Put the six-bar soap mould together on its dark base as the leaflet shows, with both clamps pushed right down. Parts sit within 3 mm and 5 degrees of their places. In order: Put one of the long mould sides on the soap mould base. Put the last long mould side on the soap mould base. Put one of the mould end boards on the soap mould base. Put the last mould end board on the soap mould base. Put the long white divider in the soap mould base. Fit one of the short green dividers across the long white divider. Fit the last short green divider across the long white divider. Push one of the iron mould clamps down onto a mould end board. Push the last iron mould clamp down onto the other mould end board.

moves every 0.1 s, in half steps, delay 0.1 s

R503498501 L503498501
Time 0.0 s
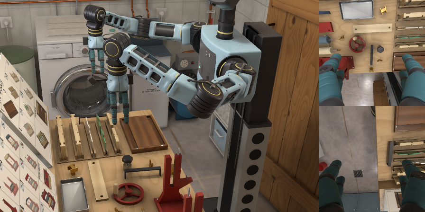C529 R438682671500600500521500402112t519434631i519566631m481566631r481434631e485658723 L471670550500600500479500598112t519566631i519434631m481434631r481566631e538647531

B500502497
B498506489
B497511477
B495517465
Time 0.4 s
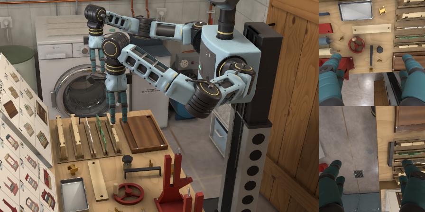C529 R439682673500600500519500402112t519434631i519566631m481566631r481434631e486658723 L469670551501600500481501598112t519566631i519434631m481434631r481566631e537647531

B494522455
L504500498 B493527446
B493531438
R502500499 B492534431
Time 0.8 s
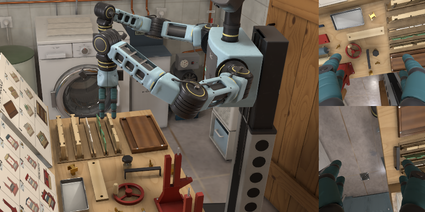C529 R448682683500600500505500400112t519434631i519566631m481566631r481434631e500658726 L461669559500600500495501600112t519566631i519434631m481434631r481566631e526647529

B492537425
B491539422
B491540420
B491539420
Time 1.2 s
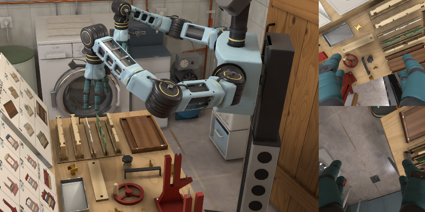C529 R465682697500600500483500401112t519434631i519566631m481566631r481434631e525658727 L450670572500600499517500598112t519566631i519434631m481434631r481566631e507647529

B492538422
B492537427
B492534432
B492530438
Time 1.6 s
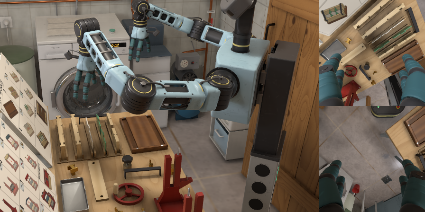C529 R485682706500600500461500408112t519434631i519566631m481566631r481434631e551658722 L442670588500600499539500592112t519566631i519434631m481434631r481566631e488647534

B493526446
B495522456
B496516467
B497511479
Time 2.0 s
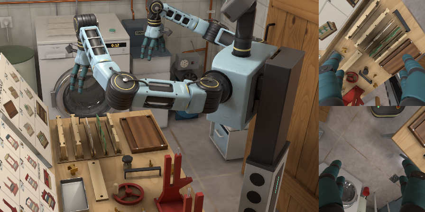C529 R499682709500600500448500415112t519434631i519566631m481566631r481434631e568658715 L439670599500600500552500585112t519566631i519434631m481434631r481566631e476647539

B498505490
hold
hold
hold
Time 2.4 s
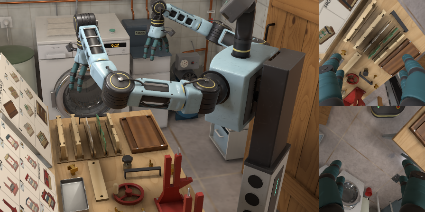C529 R502682710500600500445500416112t519434631i519566631m481566631r481434631e572658713 L439670602500600499555500584112t519566631i519434631m481434631r481566631e473647541

hold
hold
hold
hold
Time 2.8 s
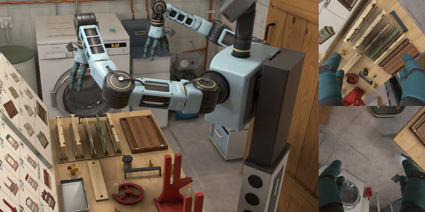C529 R502682710500600500445500416112t519434631i519566631m481566631r481434631e572658713 L439670602500600499555500584112t519566631i519434631m481434631r481566631e473647541

hold
L489496500t500490500i500510500m500510500r500490500
L474492500t500488500i500512500m500512500r500488500e503480512
L461494499t500489500i500512500m500512500r500488500e501472519
L454498498t500489500i500511500m500511500r500489500e502470521
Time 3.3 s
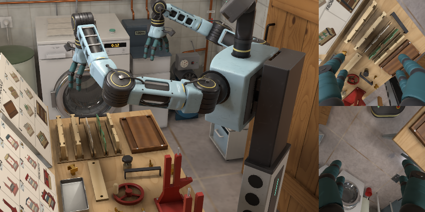C529 R502682710500600500445500416112t519434631i519566631m481566631r481434631e572658713 L436669602500600499555500584097t519556631i519443631m481443631r481557631e473646542

L450506499501502502500t500489500i500511500m500511500r500489500e500476526
L450512499501504502500t500489500i500511500m500511500r500489500e501480528
L452518498501510502500t500489500i500511500m500511500r500489500e499490529
L454524498501514502500t500489500i500511500m500511500r500489500
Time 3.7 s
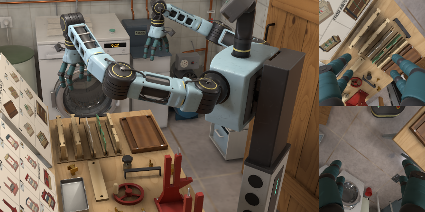C529 R502682710500600500445500416112t519434631i519566631m481566631r481434631e572658713 L426671602501600500557500582070t519542631i519456631m481456631r481544631e473641547

L458530498501520502500t500489500i500511500m500511500r500489500
L462536498501524502500t500488500i500511500m500511500r500489500
L467542499501528502500t500493500i500512500m500512500r500488500
L471544499501530502500t500494500i500505500m500505500r500495500
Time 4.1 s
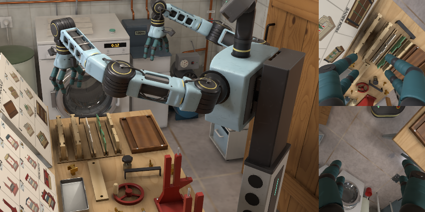C529 R502682710500600500445500416112t519434631i519566631m481566631r481434631e572658713 L420676602501600500565500576048t519530631i519467632m481467632r481533632e473642550

L476546499501530502500t500496500i500506500m500506500r500494500
L478548498501530502500t500495499i500505499m500505499r500495499
L482550499501530502500t500491498i500513497m500513497r500487497
L485552500501530502500t500500499i500502500m500502500r500498500
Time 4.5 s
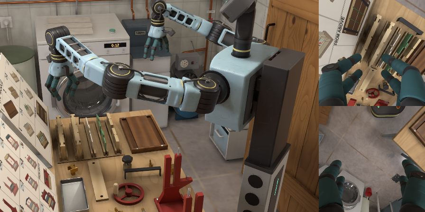C529 R502682710500600500445500416112t519434631i519566631m481566631r481434631e572658713 L415684602501600500578499563035t519525631i519474631m481474631r481526631e472644552

L487550499501530502500t500502500i500499500m500499500r500501500
L488552498501530502500
L493552499501530502500
L495552498501530502500
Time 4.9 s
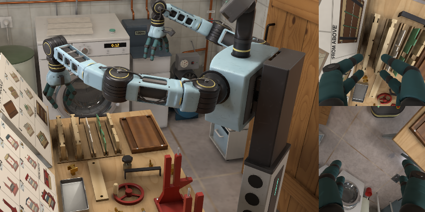C529 R502682710500600500445500416112t519434631i519566631m481566631r481434631e572658713 L412693602500600500588500548033t519525631i519475631m481475631r481525631e471648553

L495552498501528502500
L497552499500526500500
L497552499500520500500
L499554498500514500500
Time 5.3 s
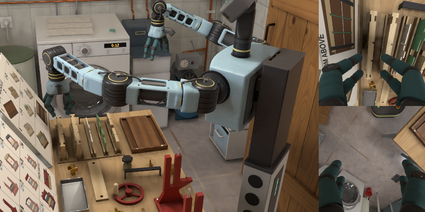C529 R502682710500600500445500416112t519434631i519566631m481566631r481434631e572658713 L411702602500600500595500532034t519525631i519475631m481475631r481525631e471652554

L499554498501510502500
L502554499
L502550499
L502542499
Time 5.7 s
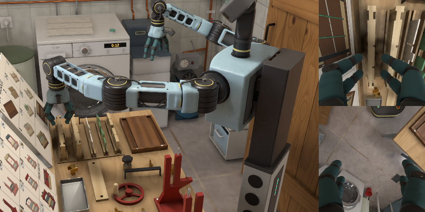C529 R502682710500600500445500416112t519434631i519566631m481566631r481434631e572658713 L410712602500600500596500527034t519525631i519475631m481475631r481525631e471656554

L502528499
hold
hold
hold
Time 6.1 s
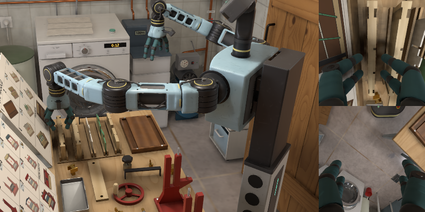C529 R502682710500600500445500416112t519434631i519566631m481566631r481434631e572658713 L410717602500600500596500527034t519525631i519475631m481475631r481525631e471658554

hold
hold
L504498498
L506496498
L508496499
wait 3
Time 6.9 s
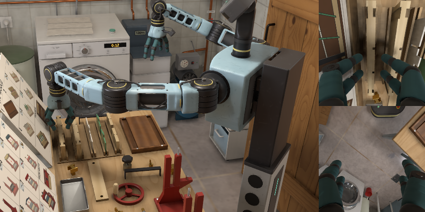C529 R502682710500600500445500416112t519434631i519566631m481566631r481434631e572658713 L411716602500600500596500527034t519525631i519475631m481475631r481525631e471658553

L501510497t500496500i500504500m500505500r500496500
L498522496
L498530496i500504500r500496500
L501532497t500496500i500504500m500504500r500496500
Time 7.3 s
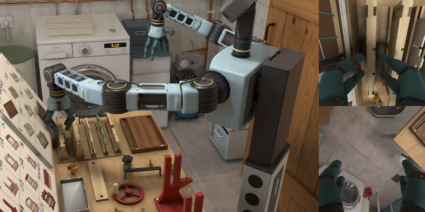C529 R502682710500600500445500416112t519434631i519566631m481566631r481434631e572658713 L410719601500600500596500527028t519522631i519478631m481478631r481523631e471659553

L502526499500500500500t500496500i500504500m500504500r500496500
L504518498i500504500m500504500r500496500
Lt500496500i500504500m500504500r500496500
Lt500496500i500504500m500504500r500496500
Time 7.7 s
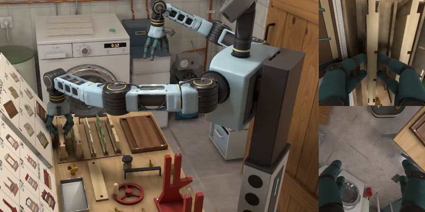C529 R502682710500600500445500416112t519434631i519566631m481566631r481434631e572658713 L410723601500600500596500527019t519518631i519482631m481483631r481518631e471661554

Lt500496500i500504500m500504500r500496500
L503494501t500501500i500504500m500499500r500496500
L503472501t500497499i500505498m500506498r500495498
L504442500t500488495i500518492m500519492r500482492
L519402503500496500500t500480491i500529484m500530484r500471484
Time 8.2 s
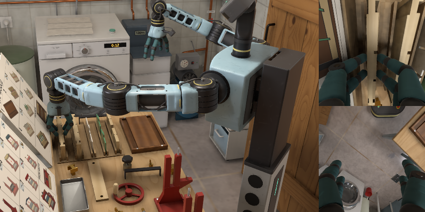C529 R502682710500600500445500416112t519434631i519566631m481566631r481434631e572658713 L410722601500600500596500527016t519516631i519484631m481484631r481516631e471661554

L538380508500488500500t500480490i500529483m500530483r500471483
L574394517500464500500t500485492i500522486r500476485
L601426525500440500500t500503504i500495505m500496504r500504504
L586462521499446498500m500497504
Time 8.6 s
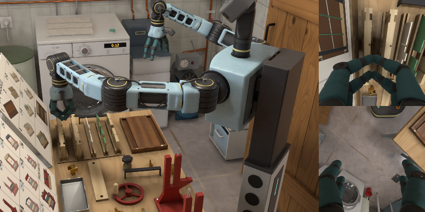C529 R502682710500600500445500416112t519434631i519566631m481566631r481434631e572658713 L415705603499600500594500534000t519507627i519497626m481495627r481505627e471654549

Lt500502503i500497504m500498503r500502503
Lt500497501i500501502m500502502r500498502
Lt500495501i500503501m500504501
L504500500t500495500i500503500m500503500r500496500
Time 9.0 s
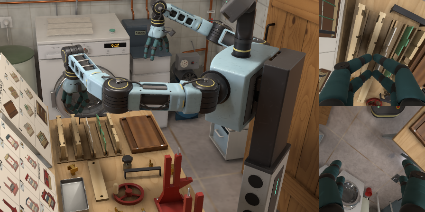C529 R502682710500600500445500416112t519434631i519566631m481566631r481434631e572658713 L426701605499600500584500555000t519509631i519493631m481493631r481508631e472653544

Lt500491495i500514493m500515493r500486493
Lt500492496i500513494m500512494r500487494
Lt500496498i500507497m500507497r500493497
L497498497t500497499i500505498m500505498r500495498
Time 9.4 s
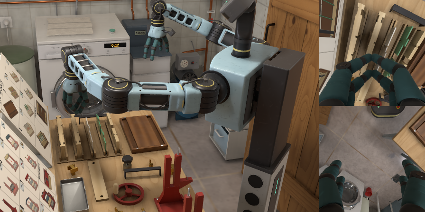C529 R502682710500600500445500416112t519434631i519566631m481566631r481434631e572658713 L426701606500600500584500555000t519506631i519494631m481495631r481506631e472653544

L482494494t500504500i500497499m500497499r500503499
L463492489500502500500t500515500i500486500m500486500r500514500
L444496484500506500500t500520500i500480500m500480500r500519500
L436510481501516502500m500482500r500517500
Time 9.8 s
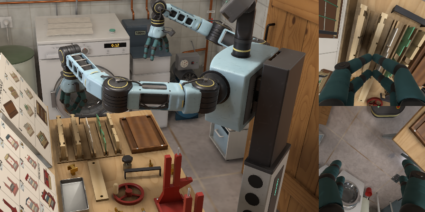C529 R502682710500600500445500416112t519434631i519566631m481566631r481434631e572658713 L423700605500600500584500555003t519510631i519491631m481492631r481509631e472653546

L440532481501536502500
L453552485501548502500
L469566489499544503500t500500499i500499500m500499500r500501500
L484568494499532503500t500499500
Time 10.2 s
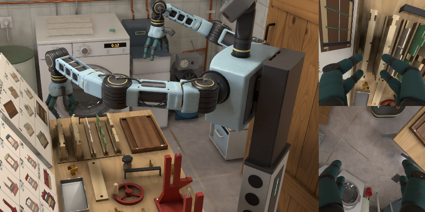C529 R502682710500600500445500416112t519434631i519566631m481566631r481434631e572658713 L413704602501600500592499540036t519526631i519474631m481474631r481526631e471654552

L494560496
L499544498501508502500
L502526499
hold
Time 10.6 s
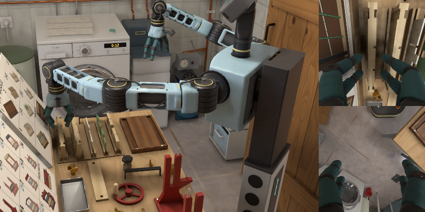C529 R502682710500600500445500416112t519434631i519566631m481566631r481434631e572658713 L410715601501600500596499527035t519525631i519474631m481474631r481526631e471658555

L504502498
hold
hold
L504510498t500495500i500506500m500506500r500495500
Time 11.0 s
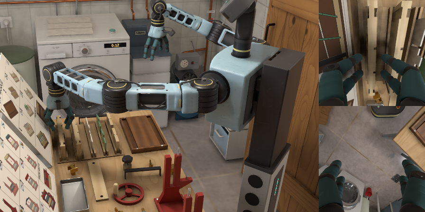C529 R502682710500600500445500416112t519434631i519566631m481566631r481434631e572658713 L410717601500600500596500526035t519525631i519474631m481474631r481526631e471659554

L504520498
L504530498t500495500r500495500
L504530498t500495500i500506500m500506500r500495500
L504526498t500495500i500506500m500506500r500495500
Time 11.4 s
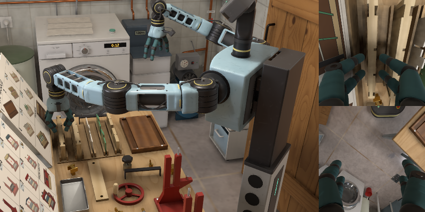C529 R502682710500600500445500416112t519434631i519566631m481566631r481434631e572658713 L410720601500600500596500526026t519521631i519479631m481479631r481521631e471660554

L504518498t500495500i500506500m500506500r500495500
Lt500495500i500506500m500506500r500495500
Lt500499500i500506500m500501500r500495500
Lt500496498i500507497m500507497r500494498
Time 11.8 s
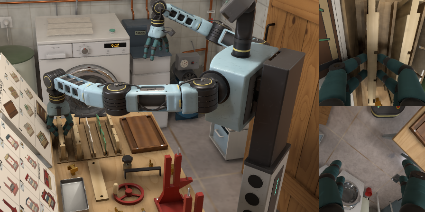C529 R502682710500600500445500416112t519434631i519566631m481566631r481434631e572658713 L410723601500600500596500526015t519516631i519484632m481485632r481517631e471662555

L504496500t500487495i500519491m500520491r500482492
L504474500t500479489i500530482m500531482r500471483
L504442500501498502500t500477488i500533479m500534479r500467480
L517400504501496502500m500533480
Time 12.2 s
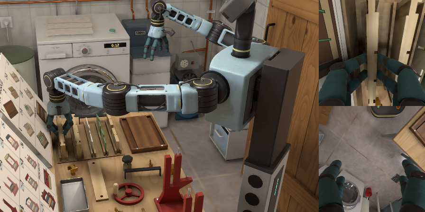C529 R502682710500600500445500416112t519434631i519566631m481566631r481434631e572658713 L410722601500600500596500526012t519514630i519486631m481486631r481514631e471661554

L538378508500488500500t500479489r500469481
L575392519500464500500
L607424527499438498500
L618460529499414498500
